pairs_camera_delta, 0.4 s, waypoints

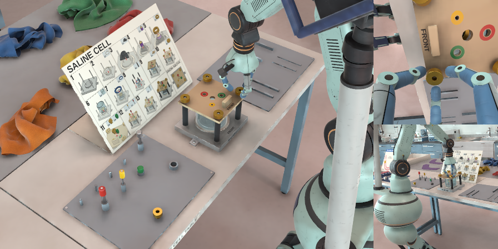R 161 -109 1480, 1 71 71, -29 -68 68, 37, tips 0 -27 146, 23 14 146, -23 14 147. Base. Camera 1100, -1 -71 -70

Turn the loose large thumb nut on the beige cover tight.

position x=+0 y=-2 z=-2 rotation rx=-0.8 ry=-38.0 rz=-37.6 grip=-1 thumb thumb_x=+0 thumb_y=+0 thumb_z=+0 index index_x=+0 index_y=+0 index_z=+0 middle middle_x=+0 middle_y=+1 middle_z=+0 | base forward=+0 left=+0 turn_left=+0.0
